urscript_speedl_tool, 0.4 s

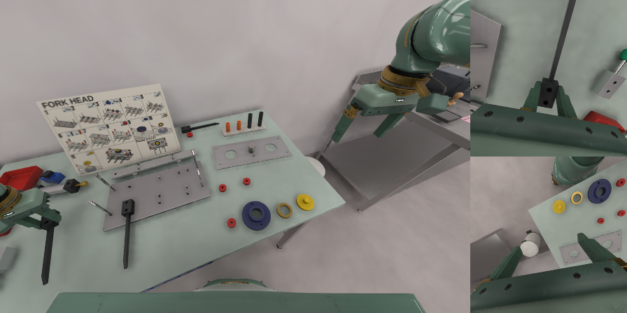R 315 263 306, 0 100 0, -99 0 -14, 110. L -569 490 166, -1 100 -1, -84 -1 -54, 30. Base. Head 0 49. Camera 555, 0 75 66, 100 0 0

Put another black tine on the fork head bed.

speedl(in_tool([0.000, 0.000, 0.000, 0.00, 0.00, 0.00]), a=5) # right
rq_move(0) # right
speedl(in_tool([0.017, -0.058, -0.170, -0.01, 0.00, 0.09]), a=5) # left
rq_move(209) # left
set_base([0.000, 0.000, 0.000])
set_head([0.00, 0.00])
